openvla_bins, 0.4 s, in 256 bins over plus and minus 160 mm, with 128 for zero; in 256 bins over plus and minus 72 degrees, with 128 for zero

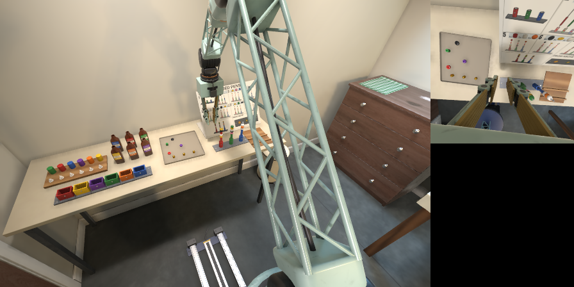R -24 -137 1086, 1 75 66, 94 -23 24, 29. Camera 803, 0 -74 -67

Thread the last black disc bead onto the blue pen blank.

61 146 154 128 128 128 42
